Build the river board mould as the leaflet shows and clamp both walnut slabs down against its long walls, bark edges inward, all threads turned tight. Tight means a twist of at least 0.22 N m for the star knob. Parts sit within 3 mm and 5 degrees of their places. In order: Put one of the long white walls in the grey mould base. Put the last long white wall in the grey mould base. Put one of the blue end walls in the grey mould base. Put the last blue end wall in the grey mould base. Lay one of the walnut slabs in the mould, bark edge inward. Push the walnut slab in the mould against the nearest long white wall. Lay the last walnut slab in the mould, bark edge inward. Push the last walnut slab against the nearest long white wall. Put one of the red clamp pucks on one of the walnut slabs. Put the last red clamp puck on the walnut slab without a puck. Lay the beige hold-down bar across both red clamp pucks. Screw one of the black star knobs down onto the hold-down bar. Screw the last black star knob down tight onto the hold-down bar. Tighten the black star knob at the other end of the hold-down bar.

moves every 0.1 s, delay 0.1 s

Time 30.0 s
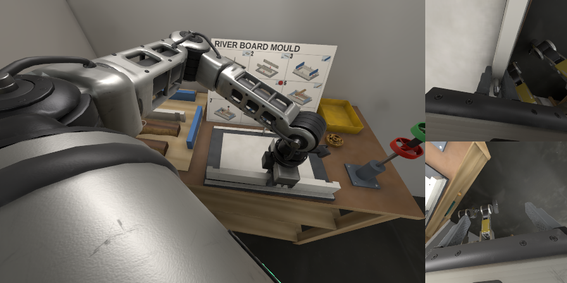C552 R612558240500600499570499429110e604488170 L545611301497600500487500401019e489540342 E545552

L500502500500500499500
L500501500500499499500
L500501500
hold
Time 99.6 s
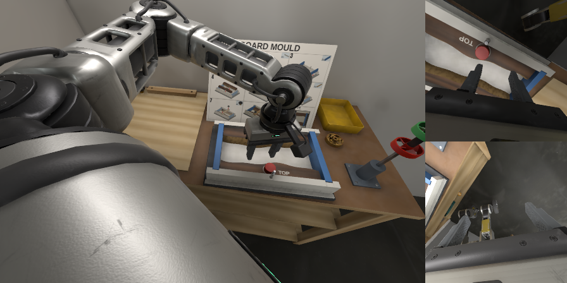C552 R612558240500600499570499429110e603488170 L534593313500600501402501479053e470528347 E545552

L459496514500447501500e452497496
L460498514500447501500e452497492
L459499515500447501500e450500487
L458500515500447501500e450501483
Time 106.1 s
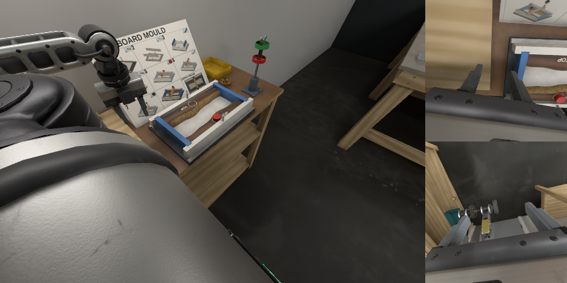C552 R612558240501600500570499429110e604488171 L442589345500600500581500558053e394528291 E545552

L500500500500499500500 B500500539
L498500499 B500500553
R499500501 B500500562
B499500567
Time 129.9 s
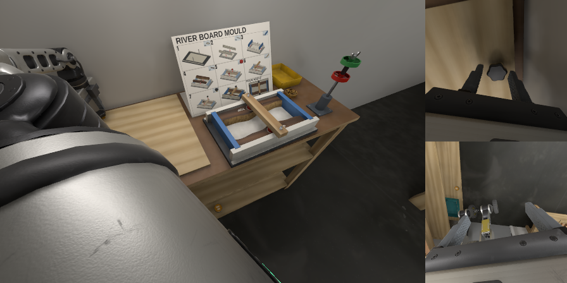C552 R612558240500600499570499429110e603488169 L387614375500600500496500600051e402531310 E545552

hold
hold
hold
L500500500500500500460
L500500500500500500460
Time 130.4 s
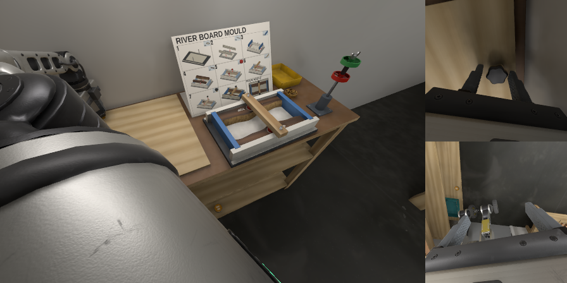C552 R612558240500600499570499429110e603488170 L387614375500600500496500600044e402532310 E545552

L500500500500500500460
L500500500500500500490
L500495500500500500490
L500486500500500500490
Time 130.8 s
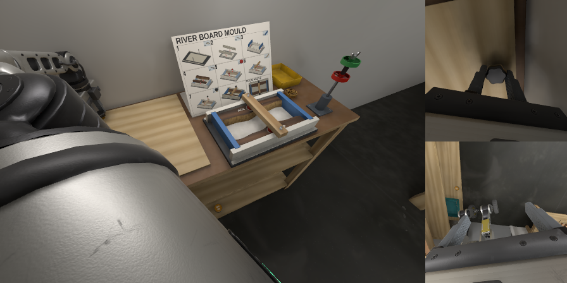C552 R612558240500600499570499429110e603488170 L387614375500600500496500600037e402531310 E545552

L502472499e493497489
L506455500e492493485
L516446501e492490487
L530448503500499499500e495490492
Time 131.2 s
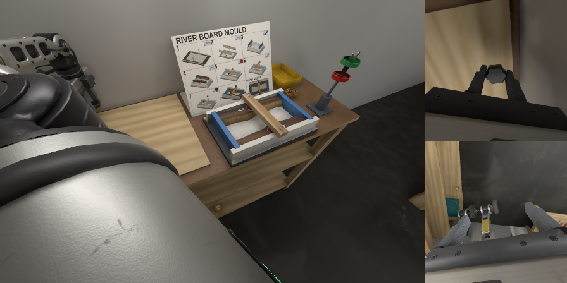C552 R612558240500600499570499429110e603489170 L389600375500600500496500600037e400530306 E545552

L543459503500498500500
L555470505500498500500
L562483505499498500500
L565492505499498499500
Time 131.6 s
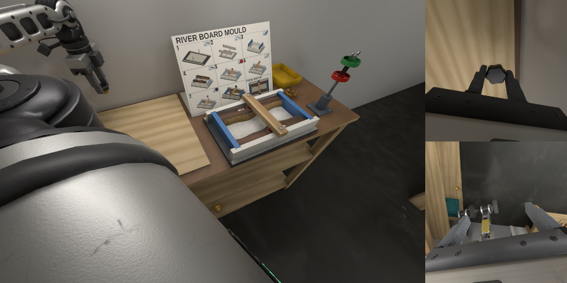C552 R612557240500600499570499429110e603488170 L408583377500600501494499600037e399526304 E545552

L565498505500498499500e511502521
L565500505500498500500e514504524
L565501505500498500500e518503527
L565501505500498499500
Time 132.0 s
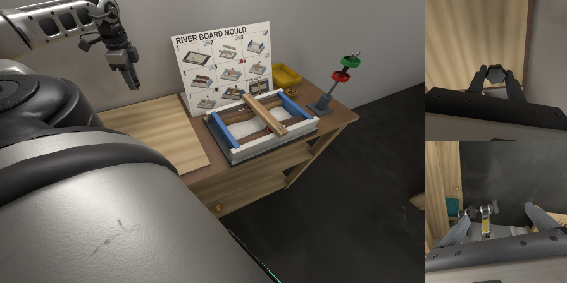C552 R612558240500600499570499429110e603488170 L437582379499600500491500600037e404526313 E545552

L565500505500497499500
L565500505
L565500506500498500500
L564500506500497500500
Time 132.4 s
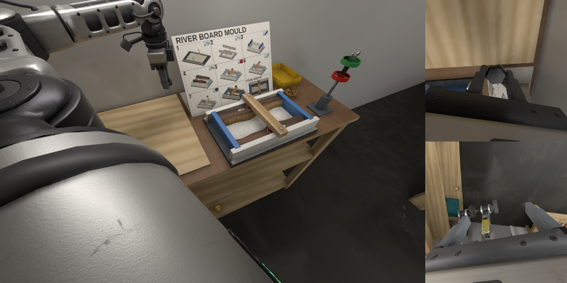C552 R612558240500600499570499429110e603488170 L468582382500600500487500599037e418527330 E545552

L564500505
L565500505500498499500
L565500505500498499500e549500524
L564501505500498500500e552498520
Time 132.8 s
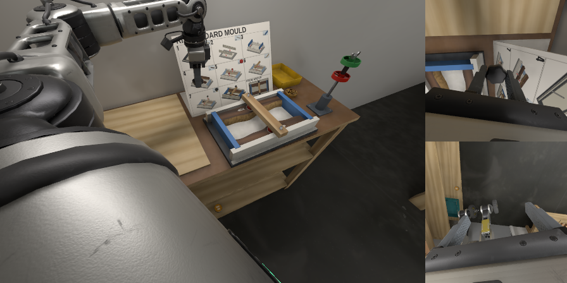C552 R612558240500600499570499429110e603488170 L493582384500600500484500599037e433528339 E545552

L564501506501498500500
L565502506501498500500
L563505505
L560510504500499499500
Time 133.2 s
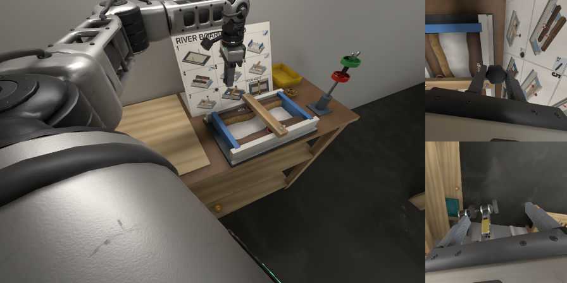C552 R612558240500600499570499429110e603488170 L521583386499600500481500598037e457528346 E545552

L548514504
L529517503
L513514502501500500500
hold
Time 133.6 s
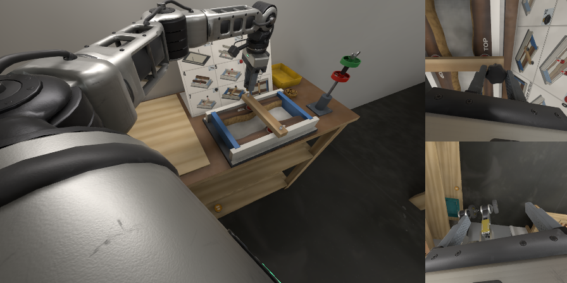C552 R612558240500600499570499429110e603488170 L538590388500600500480500598037e480531345 E545552

hold
L499500500
hold
L500501500
L500503500
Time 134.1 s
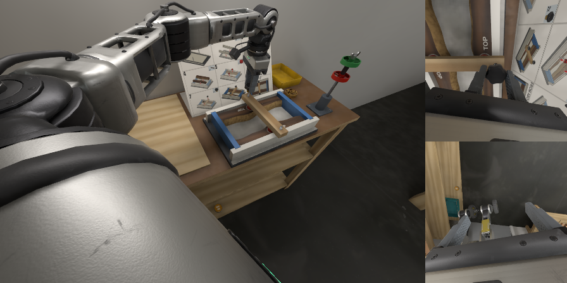C552 R612558240500600499570499429110e603488170 L538590388500600500480500598037e480532345 E545552

L501505500
L500506500
L500505500
L500505500
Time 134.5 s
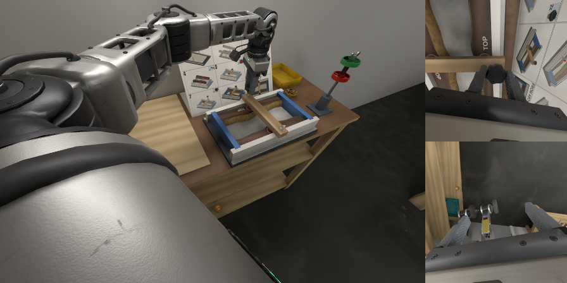C552 R612558240500600499570499429110e603488170 L539592388500600500480500598037e481533345 E545552

L500505500
L500505500
L500504500
hold
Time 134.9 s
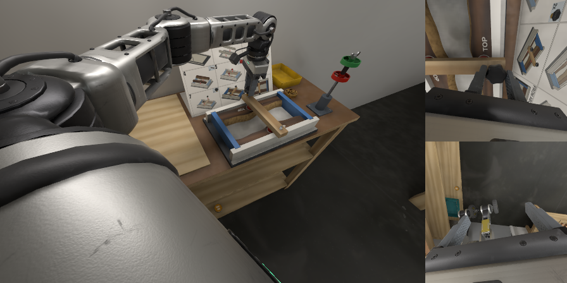C552 R612558240500600499570499429110e603488170 L539594388500600500480500598037e481533345 E545552

hold
L500501500500524500500
L500501500500548500500
L500501500500558500500
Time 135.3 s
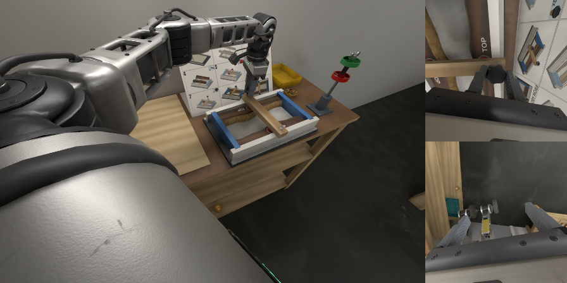C552 R612558240500600499570499429110e603488170 L539595388500600500504500600037e481533345 E545552

L500501500500558500500
L500501500500558500500
L500501500500559500500
L500501500500559500500
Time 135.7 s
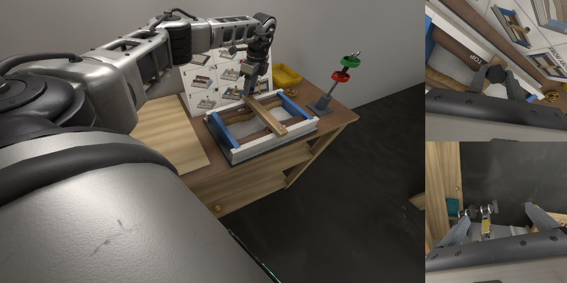C552 R612558240500600499570499429110e603488170 L539595388500600500571500570037e481534345 E545552

L500501500500559500500
L500501500500559500500
L500501499500559500500
L500501499500558500500
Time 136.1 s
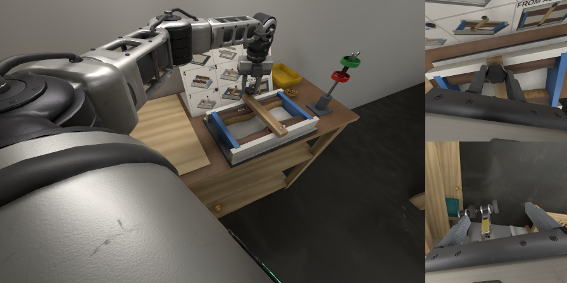C552 R612558240500600499570499429110e603488170 L539595388500600500600500490037e481534345 E545552

L499501499500558500500
L499501499500559500500
L499501499500559500500
L499501499500558500500
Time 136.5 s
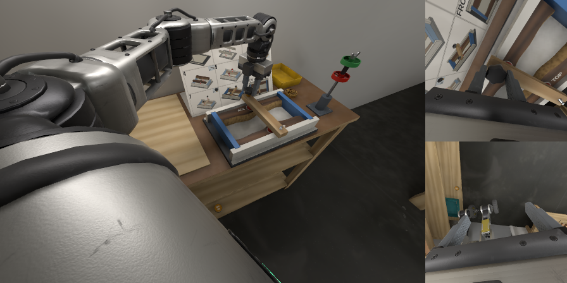C552 R612558240500600499570499429110e603488170 L539595388500600500548500412037e481534345 E545552

L499501500500558501500
L499501500500559501500
L499501500500559500500
L499501500500559500500
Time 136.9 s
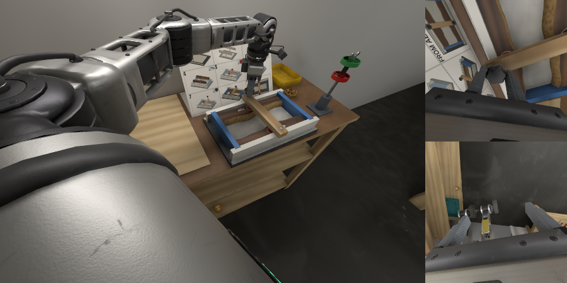C552 R612558240500600499570499429110e603488170 L539595388500600500474500403037e481534345 E545552

L499501500500558500500
L499501500500558500500
L499501500500559500500
L499501500500559500500
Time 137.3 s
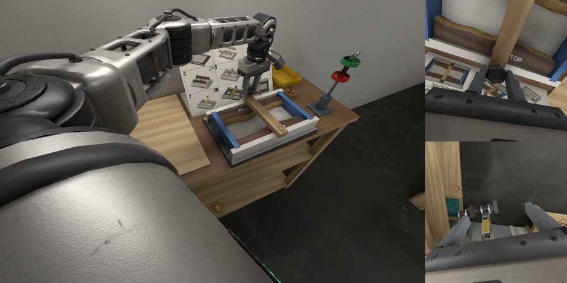C552 R612558240500600499570499429110e603488170 L539595388500600500410500457037e481534345 E545552

L499501501500558500500
L499501501500558500500
L499501501500555500500
L499501501500535500500
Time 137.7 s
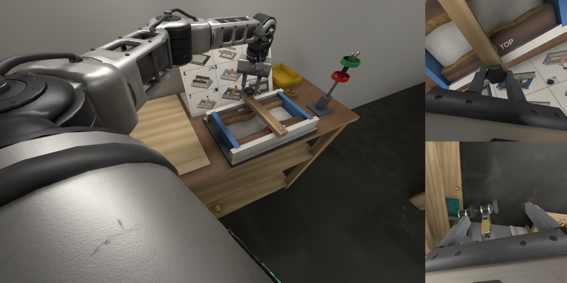C552 R612558240500600499570499429110e603488170 L539595388500600500409500542037e481534345 E545552

hold
L499501500500502500500
hold
hold
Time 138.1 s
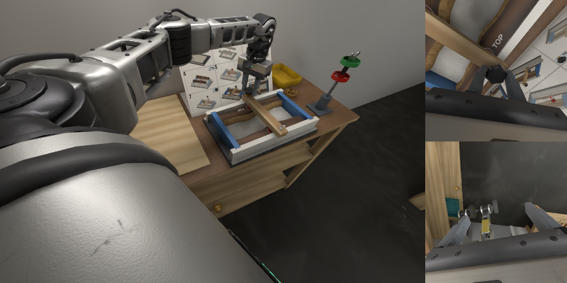C552 R612558240500600499570499429110e603488170 L539595388500600500426500568037e481534345 E545552

L500500500500500500500
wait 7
L500500500500496500510
L500501500500475500500
L500501500500453500500
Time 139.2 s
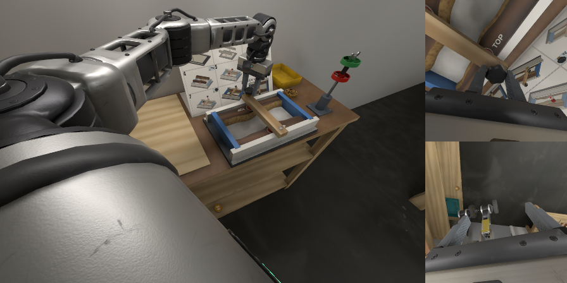C552 R612558240500600499570499429110e603488170 L539595388500600500422500563037e481534345 E545552

L500501500500442500500
L500501500500440500500
L500501500500440500500
L501500500500441500500
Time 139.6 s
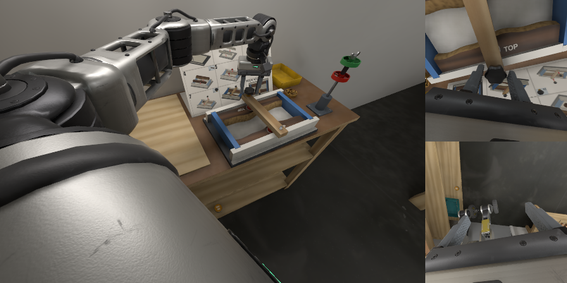C552 R612558240500600499570499429110e603488170 L539595388500600500400500495047e481534345 E545552

L501500500500441500500
L500500500500440500500
L500500500500440500500
L500500500500440500500
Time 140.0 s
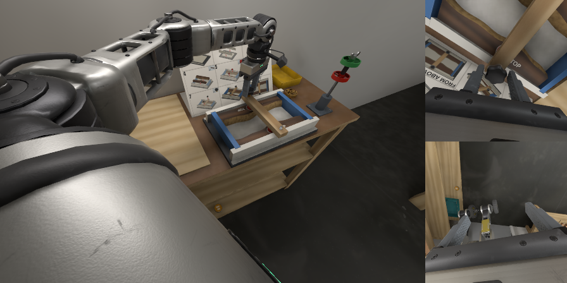C552 R612558240500600499570499429110e603488170 L539595388500600500441500419047e481534345 E545552

L500500500500441500500
L500500500500441500500
L500500501500440500500
L500500501500440500500
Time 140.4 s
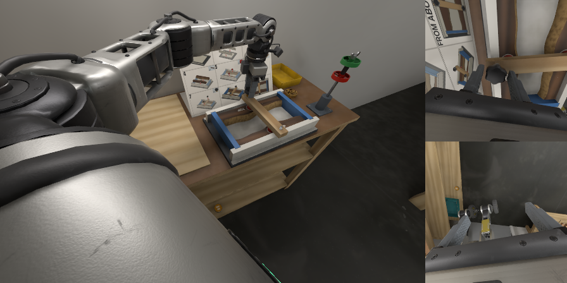C552 R612558240500600499570499429110e603488170 L539595388500600500536500407047e481535345 E545552

L500500500500441500500
L500500500500441501500
L500500500500440501500
L500500500500440500500
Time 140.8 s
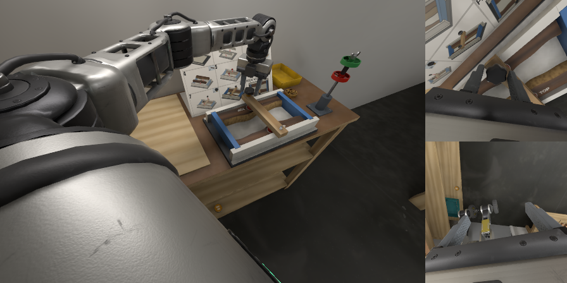C552 R612558240500600499570499429110e603488170 L539595388500600500591500458047e481535345 E545552

L500500500500440500500
L499500500500441500500
L500500500500441500500
L500500500500440500500
